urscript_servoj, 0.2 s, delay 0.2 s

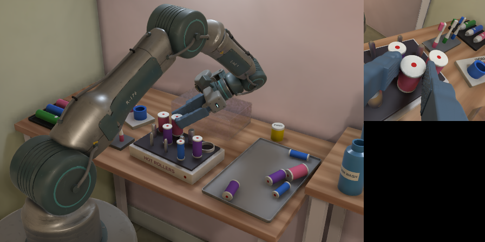R joints 4 57 74 37 99 30, 558 107 109, -58 64 -50, 73 69 3, 34. Torso joints 112. Base. Camera -367 -624 780, 68 53 -51, 60 -80 -2
servoj([0.0765, 0.9868, 1.2899, 0.6428, 1.7238, 0.5214])
rq_move(158)
set_torso([0.112])
set_base([0.000, 0.000, 0.0000])

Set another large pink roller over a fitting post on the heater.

servoj([0.0766, 0.9984, 1.2946, 0.6404, 1.7072, 0.5107])
rq_move(186)
